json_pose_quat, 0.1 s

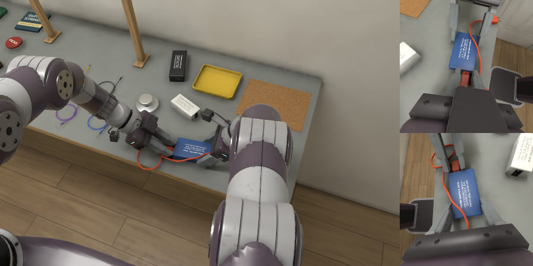R 537 39 24, -8 56 -82, 99 13 -1, 64. L 511 144 30, 10 -70 -71, -99 -14 0, 27. Camera 103 -152 845, 50 24 -84, 37 -93 -4
{"right": {"position": [0.537, 0.039, 0.024], "rotation": [0.226, -0.631, -0.716, -0.194], "gripper": 0.064}, "left": {"position": [0.511, 0.144, 0.030], "rotation": [0.251, 0.699, -0.604, 0.289], "gripper": 0.027}}

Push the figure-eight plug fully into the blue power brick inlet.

{"right": {"gripper": 0.053}, "left": {"position": [0.510, 0.145, 0.039], "rotation": [0.252, 0.697, -0.606, 0.289]}}
